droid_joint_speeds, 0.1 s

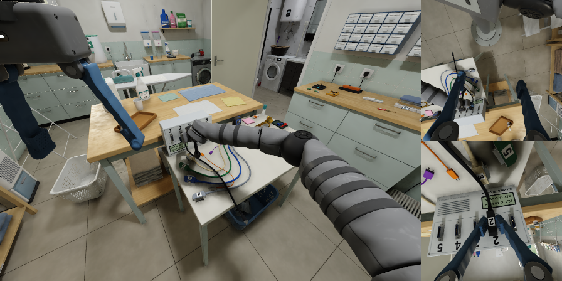R joints 84 5 -97 70 -145 50 -139, 732 143 140, 66 40 -64, -53 85 -1, 18. L joints -10 137 57 119 -68 114 -149, 282 190 473, 0 0 -100, -14 99 0, 124. Camera 106 0 619, 79 0 -62, 0 -100 0

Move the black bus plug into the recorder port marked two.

[0.00, 0.00, 0.00, 0.00, 0.00, 0.00, 0.00, 1.00, 0.00, 0.00, 0.00, 0.00, 0.00, 0.00, 0.00, 0.00]
